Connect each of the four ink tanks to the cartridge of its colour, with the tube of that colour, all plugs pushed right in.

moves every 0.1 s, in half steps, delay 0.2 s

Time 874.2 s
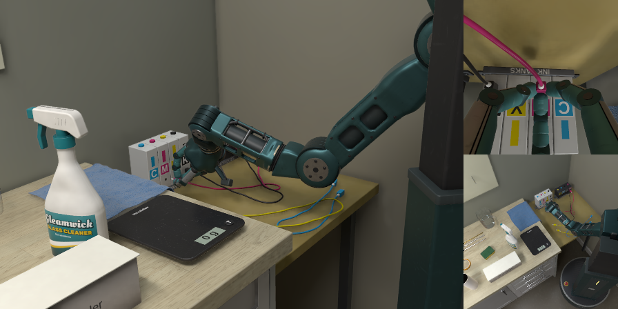C521 R462637572441568543422464449005t500487653i513507653m496502648e543607516

R495502504500504500500
R497502500
hold
hold
hold
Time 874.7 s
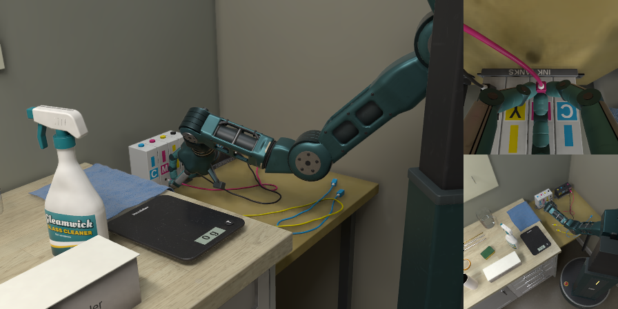C521 R460638573443568546419464454005t500487653i513507653m496502648e540604517

R500502500504504505500
R500502500507506510500t500508496
R498502503m501500500
R495500506
R494498505500502500500
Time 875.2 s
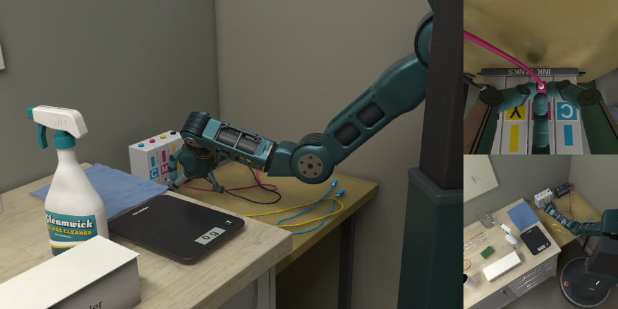C521 R460639573441564549420461455005t500487653i513507653m496502648e541605516

R494500505
R495500504
R496500505
hold
Rm500501500
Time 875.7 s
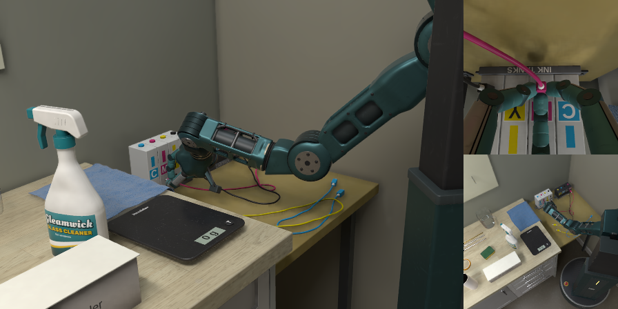C521 R458639574442564550419462455005t500487653i513507653m496502649e540604516

hold
hold
R497498500t500509495i487493493m502500499
R496500502502500501500t500510495i486492492m504498497
R495500504505500506500t500509495i487493493m503498498
R496502505507500510500t500510495i486493493m503498498
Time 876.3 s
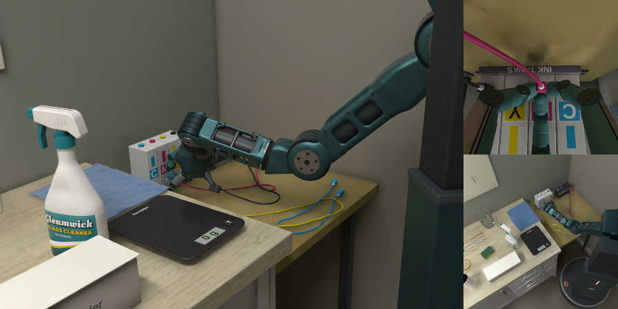C521 R458639574442565550419462455005t500487652i513507653m496502648e539604517

R496502502509500512500i486492492
R496502502509500512500
R496500505507500508500
R496500505
hold
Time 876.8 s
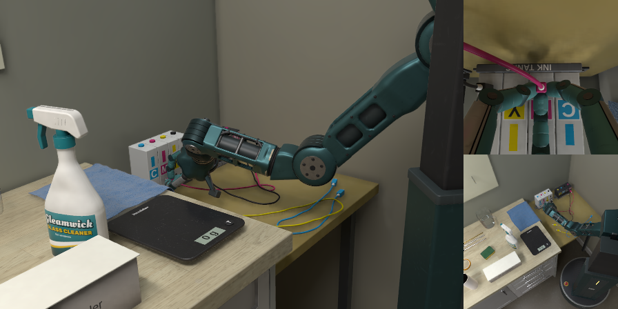C521 R458639575437556554422458453004t500487652i512507652m497502648e543607515

hold
R495500504t500517491i478487486m510494493
R494502505t500526483i468482474m520489483
R492502507t500528482i466480472m522488481
R491502508i466480471m522488481
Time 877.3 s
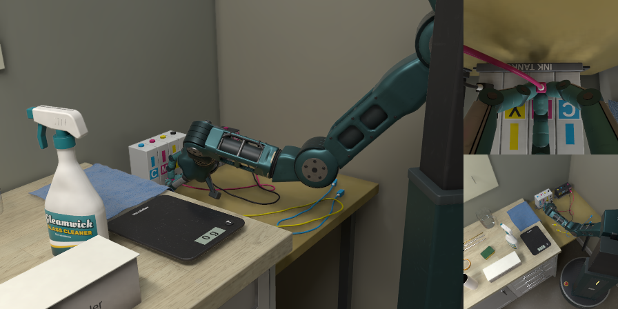C521 R458639575437556554423458452003t500487652i512507652m498501648e543607515

R491506508
R488506509
R487506510
R486508512
R485508514
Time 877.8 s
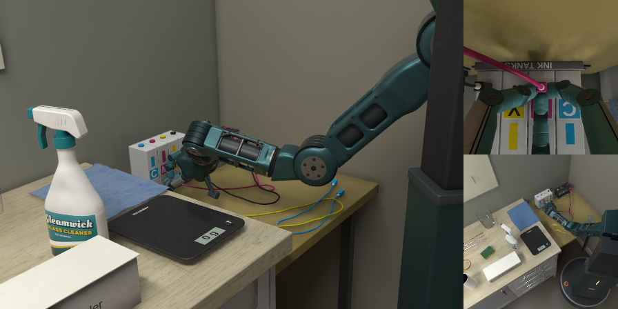C521 R457638575437555554423458452002t500488652i512507652m499501647e541606515

R484508515i467481472m521488480
R481510516
R485510514
R486508512
hold
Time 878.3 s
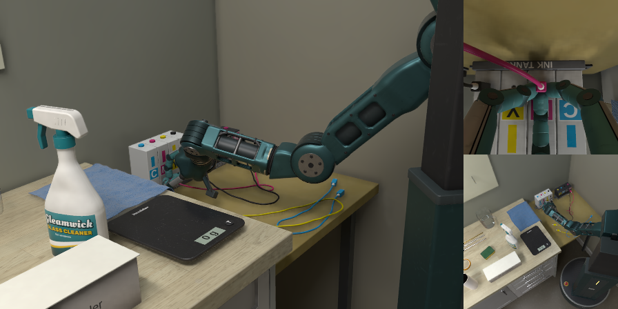C521 R456639576437556554423458452001t500488652i512507652m499501646e540605516

hold
R492504507t500514493i481489489m511493492
R500502500t500500501i499500500m500500501
R501500498t500499500i501500500m499500500
R503500500t500499500i501501500m498501500
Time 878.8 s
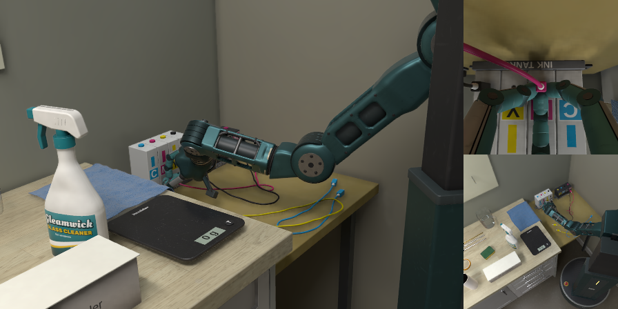C521 R456639576437555554423458452002t500487652i512507652m499501646e541606515

R504502498t500499499i501501499m497501500
R508502496t500502499i498499499m500500499
R513496490t500496499i502501499m495503501
R516488485t500497499m494503502
R515472479t500491499i506503499m488507504
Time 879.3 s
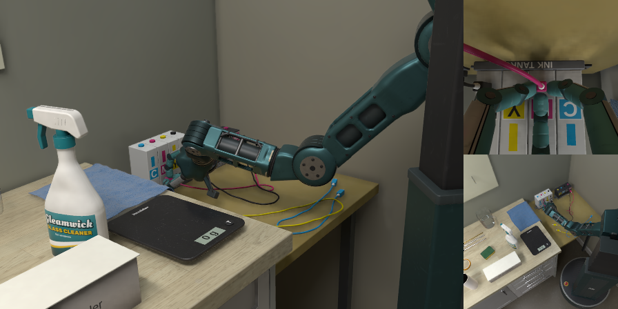C521 R457638575437555554423458452006t500485652i515509652m497502646e543607515

R520460470t500495500i504502500m489507504
R528466451498494499500t500497501m490506504
R542486437496488495500i501500501
R564512438496482495500t500500501m496502502
R583532445496476495500
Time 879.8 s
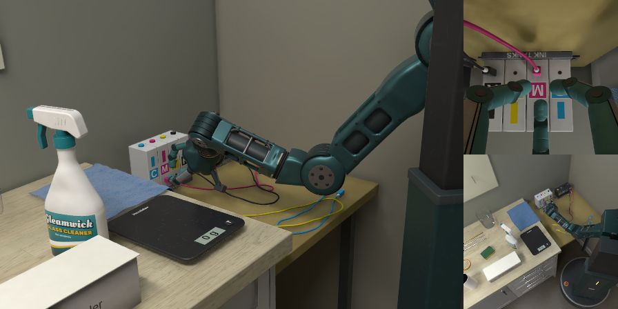C521 R462631568436556553423458451025t500478652i519511652m485509651e547611511

R592534449495472494500
R594524450495470494500
R595512446495468494500
R593500442498468493500
R589488437499468494500
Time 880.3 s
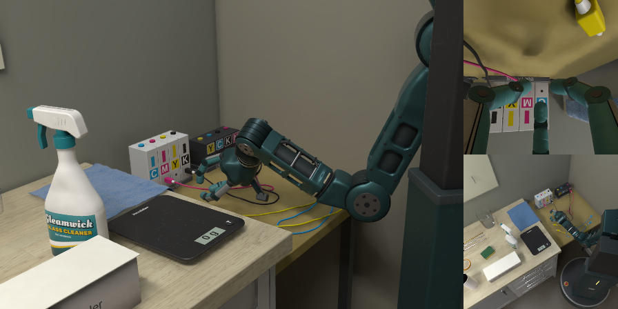C521 R484637552429562535434460437028t500478653i519511652m481511653e570624504

R583482435499470494500
R571480438499474494500
R557480443500478497500
R543484452498484499500
R530490463500490500500
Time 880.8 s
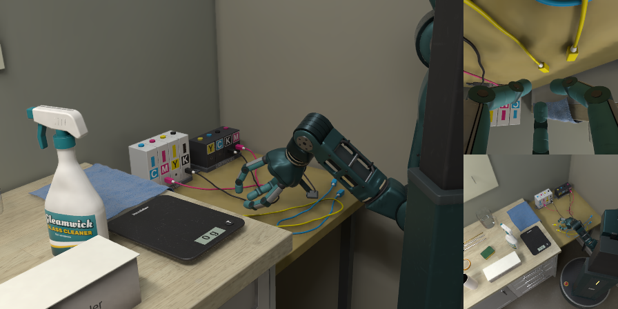C521 R507635534426566514452462421028t500478653i519511652m481511653e593628498

R519498471
R510504480
R503508490
R501506496
R500504497
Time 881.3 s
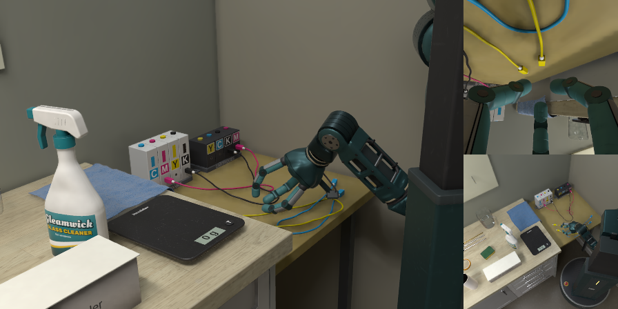C521 R515633524426566507458463417028t500478653i519511652m481511653e603628496

R500502500
hold
hold
R487504500
R475512504500498497500
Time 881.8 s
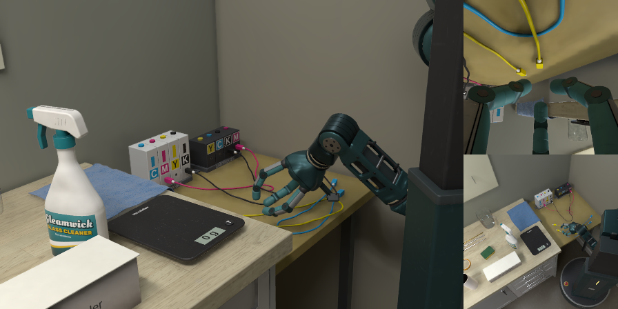C521 R515634524426566507458462417028t500478653i519511652m481511653e603628496

R462524507
R460536507
R466540505
R478538503500498500500t500501500m501500500
R486532502t500504498i495497498m505497498
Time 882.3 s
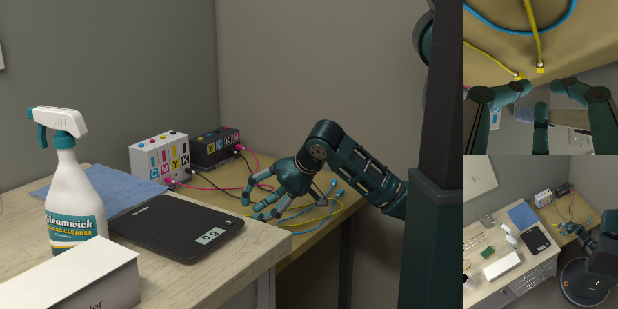C521 R507640525426567506459463417028t500478653i519511652m481511653e598628496

R494524501t500502500i498499500m501499500
R497516500t500503499i496498499m504498499
R500510500t500499501i501501501m498501501
hold
Rt500497502
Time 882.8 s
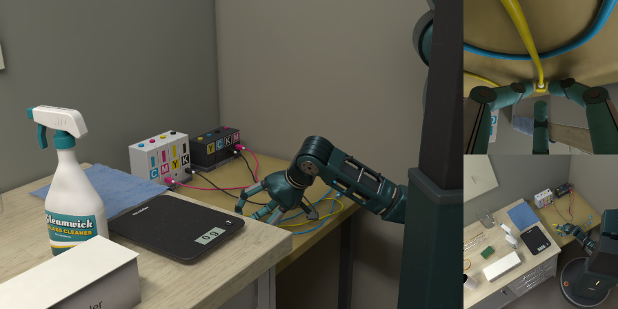C521 R504646525426567506459463417021t500481652i517510652m484510652e599628496

Rt500500501i499499500m502499500
Rt500503501i497498500m504498500
hold
Rt500503501i497498501m504498500
Rt500498501i501500501m504497500
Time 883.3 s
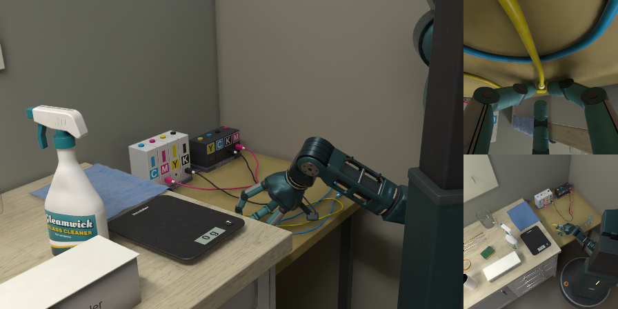C521 R505647526426567506459463417016t500485652i515508652m485509652e599628496

R498504499t500500499i499499500m501499500
Rt500504498i495497497m505497497
R500504500t500508496i490494494m508495494
R500502500t500509496i488493493m510494493
R500496500m507496496
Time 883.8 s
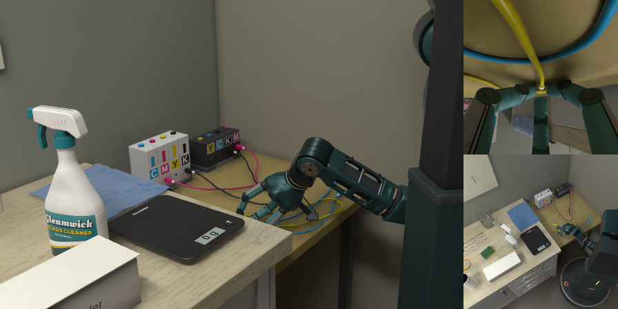C521 R504647525426567506459463417011t500486651i513508652m490506651e599628496

R500488500
R496478505t500505498i493496497m498501502
R492470511
R483464527500504500500
R471462546500510500500t500504498i495496497m498501501
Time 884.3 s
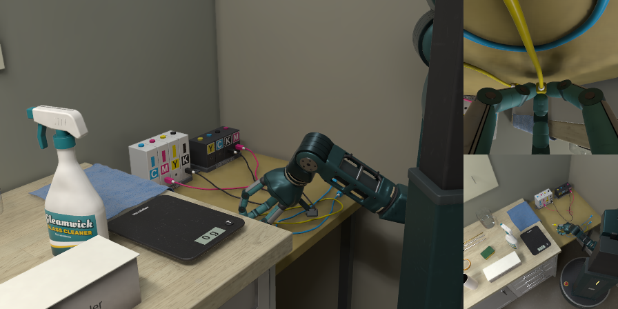C521 R504643526426567506459463417006t500486652i513508652m495503648e596628497

R458468563500518500500t500503499i496497498m497502501
R450474575502524501500i496497498
R445480581502530501500i496497498
R444484583502534501500i496497498
R444490583502534501500t500504498i495497497
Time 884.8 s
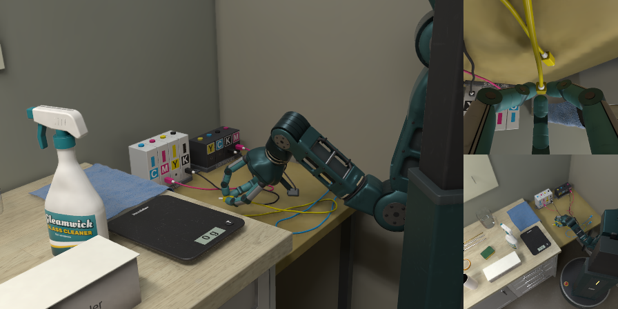C521 R492635544428567519445463425009t500486652i513508652m492505649e577626503

R442496582502534501500t500505498i494496497m502499499
R442502582502534501500t500506497i493495496m503498498
R442506579500532500500t500507497i492494496m504498498
R448508571500526500500t500508497i490494495m504498498
R454510558502520501500t500508496i489493494m504498498
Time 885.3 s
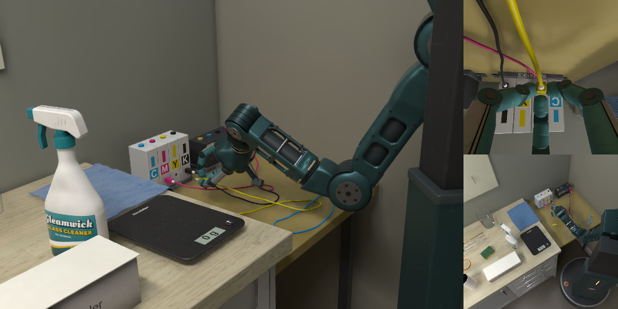C521 R477634567437566541425463445007t500487652i513508652m494503648e556617512

R465514544502512501500i489493494
R473514533500506500500i489493494
R481512523i489493494
R487510515t500505497i493495496m498501501
R491508508i493495496
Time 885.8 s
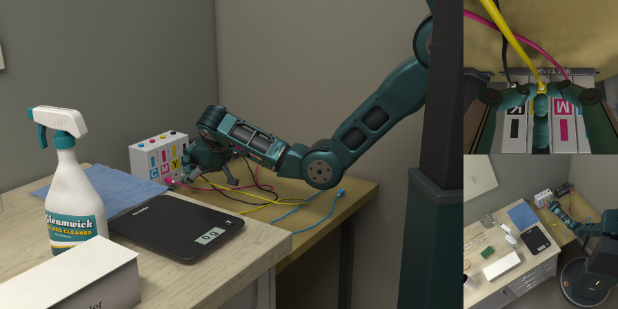C521 R468637578442566548420463454005t500487652i513507652m496502647e547609517

R495506504i493495496
Rt500505498i493495497
Rt500503499i496497498m497502502
R500500500
hold
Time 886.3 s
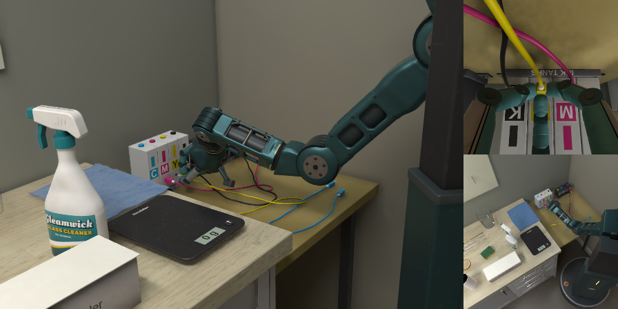C521 R466639580442566547420463453007t500486652i513508652m494503648e545608519

hold
R498500503
R496500505502502501500
R494500505
R494500505
R494498505
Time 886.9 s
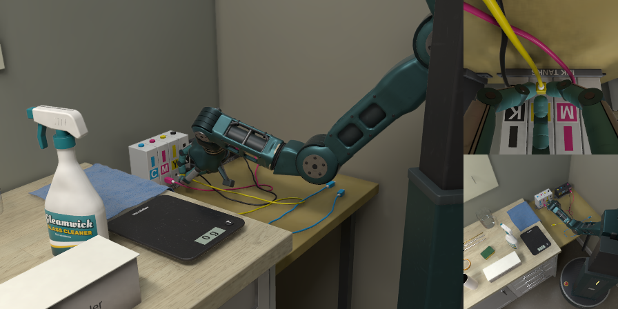C521 R466639581442566548420463454009t500486652i513508652m492505650e544607519

R494500505
R494500505
R495500504
Rt500505498i495497497m501500499
Ri493496497m502499499
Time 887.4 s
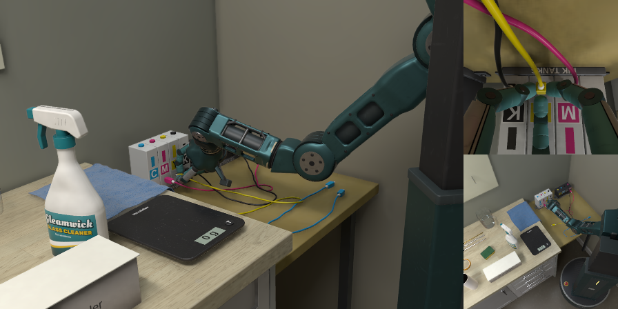C521 R464639582442565548420463454009t500486652i513508652m492505650e543606520

Rt500506497i492495496m503498498
Rt500507497i491495495m504498498
Rt500511495i487492493m507496496
R498500503504500505500t500519490i477487484m515491489
R498502503507500510500t500526484i469482475m523487481
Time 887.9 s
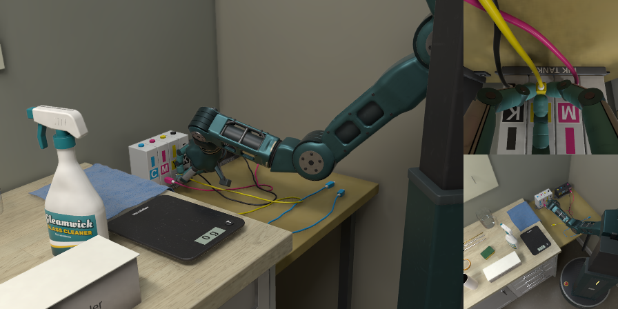C521 R464639582442565548420463454006t500487652i513507651m495503648e543605520

R496504502509500512500t500526483i468482474
R495506504508500509500
R491508506507500508500
R490508507
R488508509
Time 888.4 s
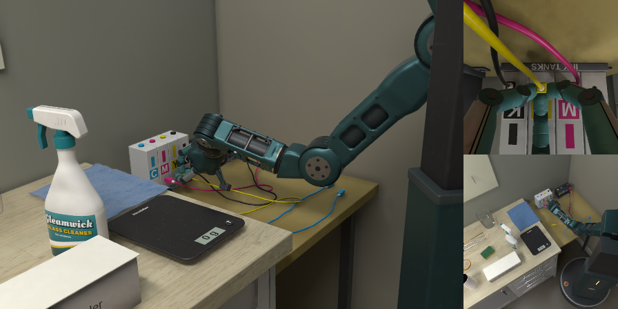C521 R464639583437557553423459451002t500488651i512507651m498501646e546609518

R488506509
R486508509
R484508511
R483508513
R482510514
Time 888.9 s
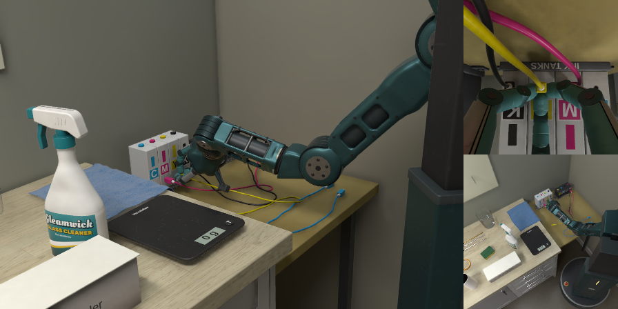C521 R463639583437556553423459451002t500488651i512507651m498501646e545608519

R483510513
R482508511
hold
hold
R491504506t500525484i469482475
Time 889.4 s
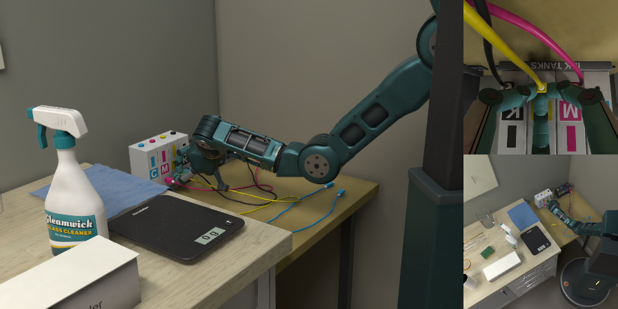C521 R462639584436557552423459451002t500488651i512507651m498501646e544607519

R497502500500500500500t500518489i476486483m512493490
R501500498t500504497i492495495m497502501
R502500497t500494501i504502501m486508506
R505500496t500493501i505503501m484509507
R508500493t500494501
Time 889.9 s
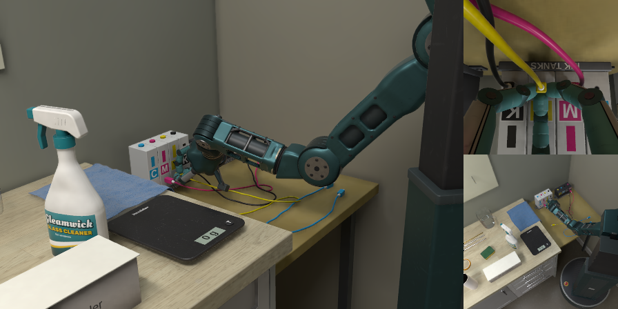C521 R462639584436557552423459450004t500486651i512507651m497501646e546608519

R512496491t500495501i506503501m490506503
R515490486i506504501m492505502
R524476478500496500500t500498500i507504501m495503501
R534462471501490498500m499501500
R549460461500476497500i501501501
